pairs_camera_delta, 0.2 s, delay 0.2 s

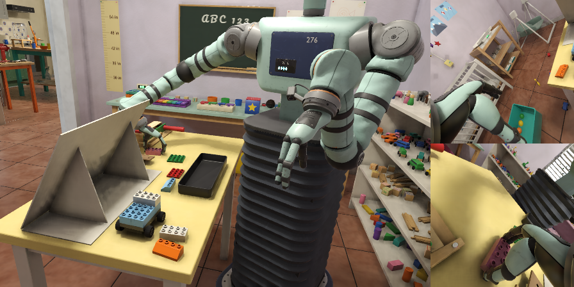R -258 29 1204, -5 94 33, 100 7 -4, 58, tips 13 4 105, 18 74 106, 3 75 105. L 142 51 519, -5 94 33, 61 -23 75, 81, tips 13 10 103, 18 -89 104, 3 -90 105. Base. Camera 457, 5 -94 -33

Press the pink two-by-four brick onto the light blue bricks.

R: position x=+6 y=-33 z=-15 rotation rx=-0.1 ry=+2.3 rz=+0.8 grip=-15 thumb thumb_x=+2 thumb_y=+30 thumb_z=-4 index index_x=+0 index_y=-20 index_z=-2 middle middle_x=+0 middle_y=-12 middle_z=-2 | L: position x=+0 y=+0 z=+0 | base forward=+0 left=+0 turn_left=+0.0
